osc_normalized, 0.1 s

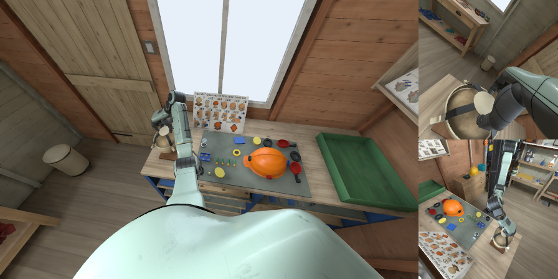R 722 -156 243, 1 -1 -100, 70 71 0, 39, tips 19 15 149, 19 94 150, 8 53 78, -14 51 69. Base. Head -36 52. Camera 91 -44 880, 50 -36 -78, -59 -81 0

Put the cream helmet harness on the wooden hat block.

[0.001, -0.001, -0.050, 0.000, 0.000, 0.000, 0.57, 0.000, 0.000, 0.000, 0.000, 0.000, 0.000, 0.000, 0.006, -0.010, 0.000, 0.000, 0.000, 0.000, 0.000, 0.000, 0.000, 0.000]
